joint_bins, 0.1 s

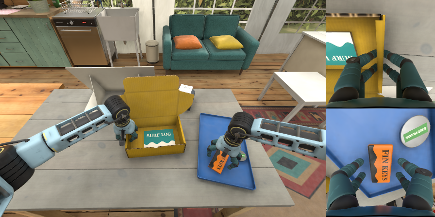R joints 62 70 -88 117 -109 73 2, 376 -276 811, 0 0 -100, -68 -73 1, 72, tips 18 -44 131, 19 44 131, -19 45 131, -19 -45 131. L joints 59 30 -73 89 -123 86 145, 507 122 830, 14 0 -99, 0 100 0, 2, tips 18 9 131, 19 -10 131, -19 -10 131, -19 9 130. Torso joints 690. Base. Head -6 46. Camera 121 4 1394, 70 -8 -71, -10 -99 1

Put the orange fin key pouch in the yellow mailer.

128 128 128 127 128 128 128 165 128 128 128 128 128 128 128 128 128 128 128 128 128 128 128 128 128 128 128 0 128 128 128 128 128 128 128 128 128 128 128 128 128 128 128 128 128 128
